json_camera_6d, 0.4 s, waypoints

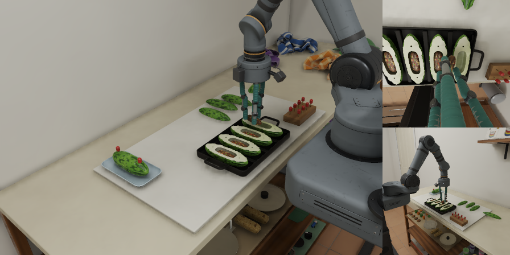R 200 -36 1167, 6 86 50, -5 -50 86, 32. Base. Camera 671, -6 -86 -51
{"arm": {"position": [0.200, -0.036, 1.167], "rotation": [-0.997, 0.077, -0.012, -0.049, -0.502, 0.863], "gripper": 0.032}, "base": [0.000, 0.000, 0.000]}

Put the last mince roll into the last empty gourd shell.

{"arm": {"position": [0.233, -0.040, 1.193], "rotation": [-0.952, 0.206, -0.225, -0.298, -0.467, 0.832], "gripper": 0.031}, "base": [0.000, 0.000, 0.000]}
